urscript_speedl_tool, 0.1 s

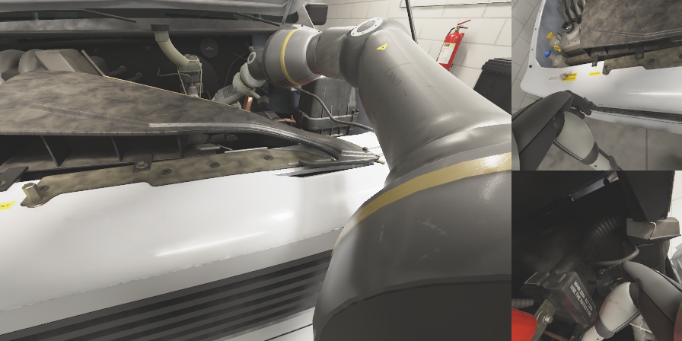R -89 258 699, -7 86 50, -98 4 -20, 81, tips 13 -11 103, 18 89 104, 3 89 105, -10 90 102, -24 88 86. L -143 23 76, 25 96 -14, 83 -29 -47, 81, tips 13 10 103, 18 -89 104, 3 -89 105, -11 -90 102, -24 -88 86. Camera 1114, 0 54 84, 100 0 0

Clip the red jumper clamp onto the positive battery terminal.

speedl(in_tool([0.037, -0.075, -0.153, 0.01, 0.36, -0.02]), a=5) # right
rq_move(0) # right
set_thumb([0.000, 0.000, 0.000]) # right
set_index([0.000, 0.000, 0.000]) # right
set_middle([0.000, 0.000, 0.000]) # right
set_ring([0.000, 0.000, 0.000]) # right
set_little([0.000, 0.000, 0.000]) # right
speedl(in_tool([0.001, 0.000, 0.000, 0.00, 0.00, 0.00]), a=5) # left
rq_move(0) # left
set_thumb([0.000, 0.000, 0.000]) # left
set_index([0.000, 0.000, 0.000]) # left
set_middle([0.000, 0.000, 0.000]) # left
set_ring([0.000, 0.000, 0.000]) # left
set_little([0.000, 0.000, 0.000]) # left
